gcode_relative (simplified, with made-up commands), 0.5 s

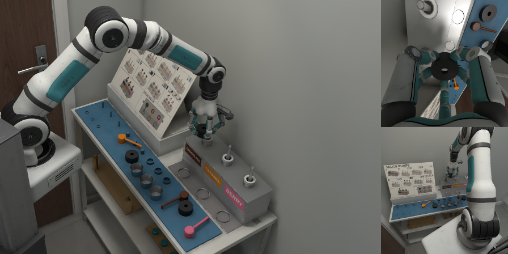R 582 -290 244, -1 0 -100, -47 88 0, 46, tips 0 -30 146, 29 -9 146, 18 26 146, -19 26 146, -29 -9 146. Base. Camera -564 -906 1330, 66 39 -64, 57 -82 9

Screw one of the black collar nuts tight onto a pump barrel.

G91 G1 X60.7 Y13.9 Z6.2 A0.0 B-0.3 C12.2 S31.3
